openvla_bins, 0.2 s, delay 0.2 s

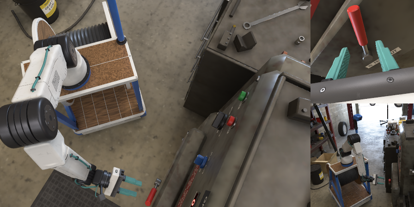R -80 357 993, 92 34 18, -39 85 35, 50. Camera 1862, 0 -29 -96

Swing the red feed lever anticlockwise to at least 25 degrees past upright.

135 131 127 128 128 128 116
